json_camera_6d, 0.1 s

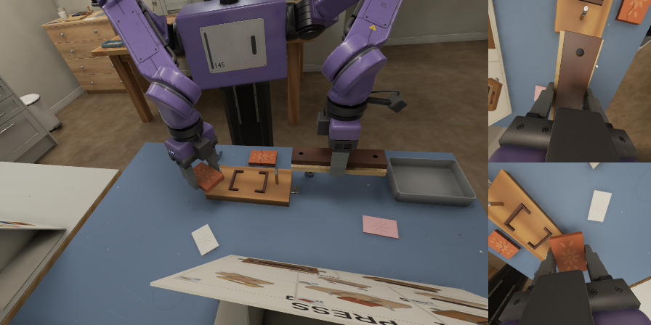R -95 28 570, 13 72 69, -65 58 -48, 55. L 202 -6 531, 14 71 69, 21 -70 68, 57. Base. Camera 508, -14 -71 -69
{"right": {"position": [-0.095, 0.028, 0.570], "rotation": [0.744, 0.385, -0.546, -0.655, 0.583, -0.481], "gripper": 0.055}, "left": {"position": [0.202, -0.006, 0.531], "rotation": [-0.968, -0.052, 0.245, 0.210, -0.702, 0.681], "gripper": 0.057}, "base": [0.000, 0.000, 0.000]}

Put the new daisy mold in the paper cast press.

{"right": {"position": [-0.039, 0.006, 0.580], "rotation": [0.899, 0.202, -0.388, -0.416, 0.669, -0.616], "gripper": 0.045}, "left": {"position": [0.202, -0.007, 0.531], "rotation": [-0.968, -0.053, 0.244, 0.210, -0.701, 0.682], "gripper": 0.047}, "base": [0.000, 0.000, 0.000]}
